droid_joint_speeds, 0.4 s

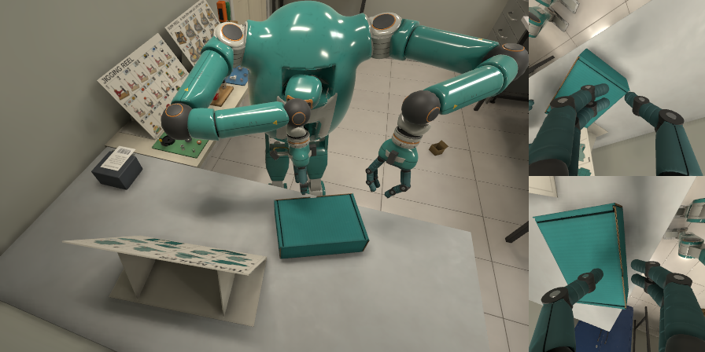R joints 80 43 -68 122 68 -88 -85, 384 -38 919, 22 10 -97, -97 3 -22, 39, tips 0 -28 145, 12 27 146, -12 28 146. L joints 86 66 -68 114 87 -78 -73, 461 163 980, 18 -12 -98, 77 64 6, 21, tips 0 20 146, 12 -19 147, -12 -18 147. Torso joints 479. Base. Camera 894 -147 1580, -64 -1 -77, 4 100 -4

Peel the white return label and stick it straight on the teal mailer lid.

[-0.17, 0.52, -0.17, 0.36, -0.73, -0.01, 0.14, 0.81, 0.000, 0.010, -0.003, 0.000, -0.007, -0.001, 0.000, -0.007, -0.001, 0.28, -0.75, -0.09, -0.74, 0.21, -0.45, 0.94, 0.96, 0.000, -0.014, 0.000, 0.000, 0.013, 0.000, 0.000, 0.016, 0.000, 0.000, 0.000, 0.000, 0.000]
